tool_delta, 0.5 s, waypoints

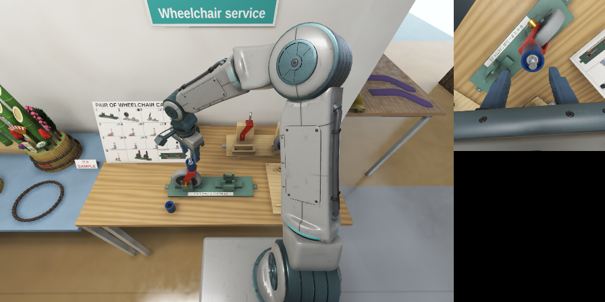R -130 563 440, 0 100 1, -77 -1 64, 51. Base. Head 0 51. Camera 800, 0 78 63, 100 0 0

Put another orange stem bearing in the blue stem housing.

R412406525501500500500 B500500500
